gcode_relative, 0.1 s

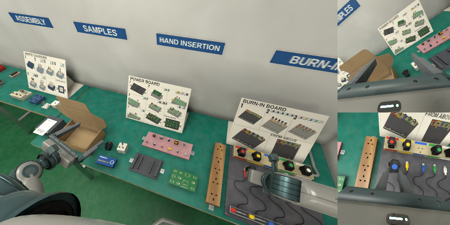R 467 -289 119, 45 -3 -89, -6 -100 0, 31. L 404 488 240, 91 -7 -42, -24 -90 -37, 128. Base. Camera 128 21 840, 64 18 -75, 27 -96 0

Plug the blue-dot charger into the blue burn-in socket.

T1 G91 G1 X15.5 Y-18.0 Z2.1 A0.0 B0.0 C0.0 S22.2
T2 G91 G1 X-0.1 Y-0.4 Z0.2
